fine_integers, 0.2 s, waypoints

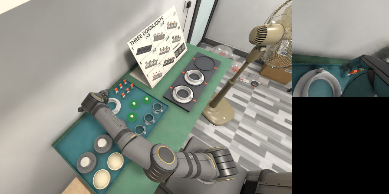R 631 53 67, 0 0 -100, 64 -76 1, 81, tips 13 -10 103, 20 87 105, 5 90 105. Base. Camera 234 185 688, 34 -38 -86, -80 -60 -5
63094,5302,6652,29462,10761,15,8060,1256,-1039,10301,1979,8722,10495,535,8956,10520,0,0,0

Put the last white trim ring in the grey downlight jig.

63054,5251,6436,29460,10763,7,8060,1258,-1066,10293,1996,8909,10367,531,9013,10517,22,-10,1
